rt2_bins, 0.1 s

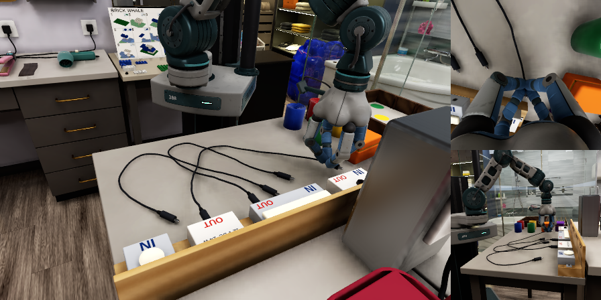R 358 436 40, 1 1 -100, -27 96 1, 6, tips 0 -12 153, 8 0 153, 0 14 155, -15 0 156. Base. Camera 908 334 360, -83 -20 -53, -26 96 5

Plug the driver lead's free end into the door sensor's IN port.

0 130 128 131 128 127 116 255 128 129 128 126 127 127 128 126 127 129 127 127 128 128 128
